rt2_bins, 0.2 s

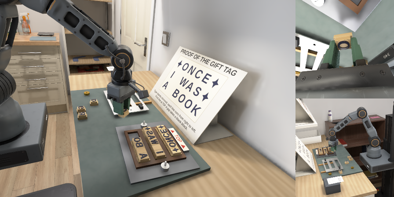R 459 -106 90, 0 1 -100, -79 -61 -1, 27. Base. Camera 303 -653 421, 38 81 -45, 92 -39 8

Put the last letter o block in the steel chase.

0 137 90 128 128 127 47 206 128 128 128
